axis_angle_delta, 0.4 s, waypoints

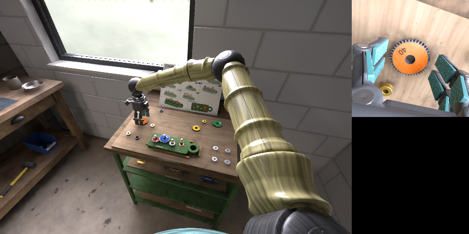R 877 -226 39, -1 0 -100, 70 -71 0, 79. Base. Head -29 40. Camera 125 -43 675, 67 -38 -64, -49 -87 0

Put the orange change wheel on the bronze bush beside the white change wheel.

position: 0.0 0.0 -0.9; rotation: 0.13 -0.99 0.03 0.2
base: 0.0 0.0 0.0
head: 0.1 0.0
